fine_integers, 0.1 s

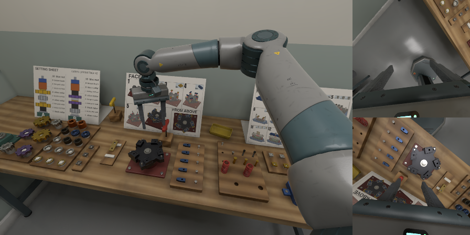R 664 -155 981, 0 -1 -100, 14 99 -1, 72. L 391 404 1125, 0 0 -100, 41 -91 0, 128. Base. Camera 135 -31 1422, 73 -32 -61, -39 -92 0
66375,-15538,98084,-2129,-31329,93,7214,39094,40398,112460,30699,6576,-59,12800,0,0,0

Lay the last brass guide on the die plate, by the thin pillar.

66362,-15678,98074,-2134,-31339,47,7214,39094,40270,112506,30740,6581,-55,12800,-6,19,325
